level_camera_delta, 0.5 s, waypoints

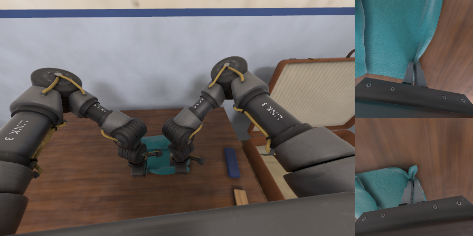R 12 596 197, -1 100 0, 4 0 -100, 5. L -156 597 189, 1 100 0, 4 0 -100, 5. Base. Head -6 49. Camera 732, 0 75 66, 100 0 0

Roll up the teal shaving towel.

R500499505500501500495 L499500505500501500495 E502500
